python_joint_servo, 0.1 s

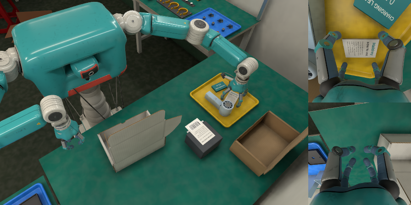R joints 74 53 -58 126 86 -98 41, 372 -165 141, 6 1 -100, 70 71 4, 31, tips 0 -22 123, 22 0 123, 0 22 123, -22 0 123. L joints 48 72 -46 54 85 -82 -30, 483 624 25, 0 -1 -100, -94 35 0, 106, tips 0 60 123, 60 0 123, 0 -60 123, -60 0 123. Torso joints 358. Base. Camera 869 -97 941, -50 30 -81, 52 86 0
right.servo_j([1.285, 0.918, -1.004, 2.195, 1.507, -1.713, 0.717])
right.gripper.move(0.031)
right.move_thumb(0.000, -0.022, 0.123)
right.move_index(0.022, 0.000, 0.123)
right.move_middle(0.000, 0.022, 0.123)
right.move_ring(-0.022, 0.000, 0.123)
left.servo_j([0.843, 1.255, -0.806, 0.942, 1.490, -1.434, -0.531])
left.gripper.move(0.106)
left.move_thumb(0.000, 0.060, 0.123)
left.move_index(0.060, 0.000, 0.123)
left.move_middle(0.000, -0.060, 0.123)
left.move_ring(-0.060, 0.000, 0.123)
torso.move(0.358)
base.move(0.000, 0.000, 0.000)

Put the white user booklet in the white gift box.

right.servo_j([1.286, 0.915, -1.005, 2.192, 1.507, -1.714, 0.717])
right.move_thumb(0.000, -0.023, 0.124)
right.move_index(0.023, 0.000, 0.123)
right.move_middle(0.000, 0.023, 0.123)
right.move_ring(-0.023, 0.000, 0.123)
left.servo_j([0.832, 1.229, -0.808, 0.909, 1.480, -1.408, -0.548])
left.gripper.move(0.107)
